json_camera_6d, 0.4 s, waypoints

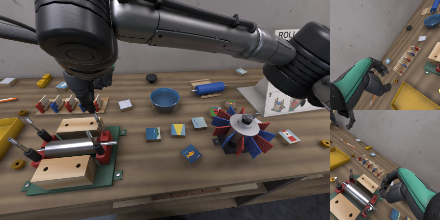R -171 -20 296, -27 68 68, -33 -73 60, 9, tips 15 35 124, 23 57 125, 7 61 125, -10 43 56, -22 42 51. L -498 -102 293, -2 71 71, -32 67 -67, 28, tips 15 -26 124, 24 -68 125, 6 -69 126, -10 -40 66, -21 -39 60. Base. Head -7 36. Camera 391, 2 -70 -71
{"right": {"position": [-0.171, -0.020, 0.296], "rotation": [-0.904, 0.059, -0.423, -0.330, -0.727, 0.602], "gripper": 0.009, "thumb": [0.015, 0.035, 0.124], "index": [0.023, 0.057, 0.125], "middle": [0.007, 0.061, 0.125], "ring": [-0.010, 0.043, 0.056], "little": [-0.022, 0.042, 0.051]}, "left": {"position": [-0.498, -0.102, 0.293], "rotation": [0.948, 0.239, -0.209, -0.316, 0.668, -0.674], "gripper": 0.028, "thumb": [0.015, -0.026, 0.124], "index": [0.024, -0.068, 0.125], "middle": [0.006, -0.069, 0.126], "ring": [-0.010, -0.040, 0.066], "little": [-0.021, -0.039, 0.060]}, "base": [0.000, 0.000, 0.000], "head": [-0.121, 0.621]}

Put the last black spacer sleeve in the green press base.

{"right": {"position": [-0.171, -0.013, 0.303], "rotation": [-0.920, 0.092, -0.382, -0.334, -0.697, 0.635], "gripper": 0.000, "thumb": [0.015, 0.045, 0.121], "index": [0.022, 0.053, 0.123], "middle": [0.006, 0.054, 0.122], "ring": [-0.011, 0.043, 0.056], "little": [-0.022, 0.042, 0.051]}, "left": {"position": [-0.498, -0.102, 0.293], "rotation": [0.948, 0.239, -0.208, -0.316, 0.668, -0.674], "gripper": 0.029, "thumb": [0.015, -0.025, 0.124], "index": [0.024, -0.068, 0.125], "middle": [0.006, -0.069, 0.126], "ring": [-0.010, -0.040, 0.066], "little": [-0.021, -0.039, 0.060]}, "base": [0.000, 0.000, 0.000], "head": [-0.123, 0.621]}
